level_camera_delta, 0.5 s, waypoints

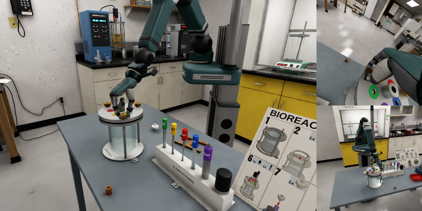R -124 274 635, 10 97 -22, -85 -4 -53, 8, tips 12 30 124, 17 61 125, 7 45 62. Base. Camera 478, 0 35 94, 100 -1 0

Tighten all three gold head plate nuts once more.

R496500505492511496492t507529488i504470486m500500500 B500500500
